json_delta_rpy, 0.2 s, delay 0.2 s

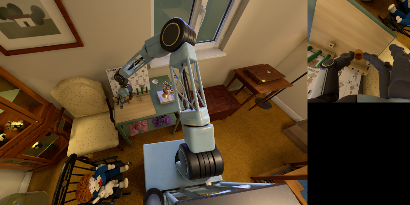R 634 350 950, -1 2 -100, -59 80 3, 20, tips 0 -23 175, 30 95 176, 0 21 177, -30 94 176. Base. Head -7 54. Camera 12 194 1741, 58 -7 -81, -13 -99 0

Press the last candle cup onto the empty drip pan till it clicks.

{"arm": {"position": {"x": 25.4, "y": -41.8, "z": 23.8}, "grip": 0.04}}
